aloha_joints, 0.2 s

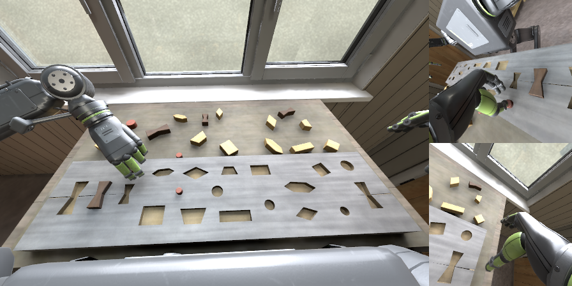R joints 115 113 -75 126 -90 91 -159, 278 -471 161, 1 0 -100, 99 -16 1, 96, tips 15 -12 123, 21 106 124, 4 106 125, -13 107 122, -28 104 102. L joints 92 65 -83 117 135 -91 -81, 291 209 80, -3 -5 -100, 72 69 -6, 22, tips 14 -30 124, 24 -67 125, 6 -66 125, -10 -40 65, -21 -40 59. Torso joints 241. Base. Head -2 51. Camera 94 -5 424, 63 -2 -78, -4 -100 0
[1.608, 1.138, -1.444, 2.042, 2.357, -1.595, -1.416, 0.23, 0.014, -0.030, 0.124, 0.024, -0.067, 0.125, 0.006, -0.066, 0.125, -0.010, -0.040, 0.065, -0.021, -0.040, 0.059, 2.004, 1.969, -1.313, 2.202, -1.562, 1.592, -2.767, 1.00, 0.015, -0.012, 0.123, 0.021, 0.106, 0.124, 0.004, 0.106, 0.125, -0.013, 0.107, 0.122, -0.028, 0.104, 0.102, 0.241, 0.000, 0.000, 0.000, -0.041, 0.893]

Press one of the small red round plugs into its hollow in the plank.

[1.577, 1.143, -1.460, 2.036, 2.336, -1.585, -1.445, 0.26, 0.015, -0.027, 0.125, 0.024, -0.067, 0.125, 0.006, -0.066, 0.125, -0.010, -0.040, 0.065, -0.021, -0.039, 0.060, 2.003, 1.965, -1.311, 2.201, -1.563, 1.594, -2.764, 1.00, 0.015, -0.012, 0.123, 0.021, 0.106, 0.124, 0.004, 0.106, 0.125, -0.013, 0.107, 0.122, -0.028, 0.104, 0.102, 0.240, 0.000, 0.000, 0.000, -0.041, 0.893]
